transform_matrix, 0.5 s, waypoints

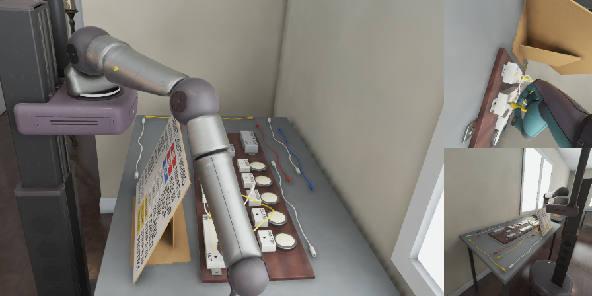R 439 -260 858, 61 62 -49, -71 71 1, 0, tips 17 36 106, 18 56 109, 7 45 63, -10 43 56, -22 41 51. Base. Camera 259 -981 1510, 12 88 -46, 99 -11 6
matrix: -0.355 -0.706 0.612 0.439 -0.337 0.708 0.621 -0.260 -0.872 0.014 -0.489 0.858; gripper: 0.000; thumb: 0.017 0.036 0.106; index: 0.018 0.056 0.109; middle: 0.007 0.045 0.063; ring: -0.010 0.043 0.056; little: -0.022 0.041 0.051
base: 0.000 0.000 0.000

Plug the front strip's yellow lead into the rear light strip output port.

matrix: -0.358 -0.706 0.611 0.439 -0.337 0.708 0.621 -0.259 -0.871 0.016 -0.491 0.864; thumb: 0.019 0.043 0.102; index: 0.019 0.049 0.104; middle: 0.007 0.045 0.062; ring: -0.010 0.044 0.055; little: -0.022 0.042 0.050
